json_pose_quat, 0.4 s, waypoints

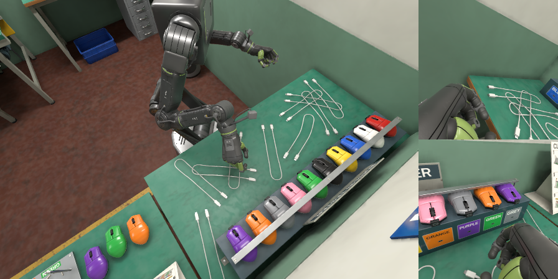R 314 -496 126, 49 0 -87, -1 -100 -1, 10, tips 17 29 106, 18 65 107, 6 43 74, -10 40 66, -22 39 60. L 404 71 95, 51 -72 -48, -82 -57 -1, 9, tips 17 -30 107, 18 -64 108, 6 -44 74, -10 -40 66, -22 -39 60. Base. Camera 262 -808 855, -13 47 -87, 99 16 -5
{"right": {"position": [0.314, -0.496, 0.126], "rotation": [0.001, -0.967, 0.007, -0.255], "gripper": 0.010, "thumb": [0.017, 0.029, 0.106], "index": [0.018, 0.065, 0.107], "middle": [0.006, 0.043, 0.074], "ring": [-0.010, 0.040, 0.066], "little": [-0.022, 0.039, 0.060]}, "left": {"position": [0.404, 0.071, 0.095], "rotation": [0.235, 0.761, -0.398, 0.456], "gripper": 0.009, "thumb": [0.017, -0.030, 0.107], "index": [0.018, -0.064, 0.108], "middle": [0.006, -0.044, 0.074], "ring": [-0.010, -0.040, 0.066], "little": [-0.022, -0.039, 0.060]}, "base": [0.000, 0.000, 0.000]}

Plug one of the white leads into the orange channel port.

{"right": {"position": [0.334, -0.512, 0.027], "rotation": [0.003, -0.967, 0.003, -0.255], "little": [-0.021, 0.039, 0.060]}, "left": {"rotation": [0.235, 0.761, -0.398, 0.455], "thumb": [0.018, -0.029, 0.107], "little": [-0.021, -0.039, 0.060]}}
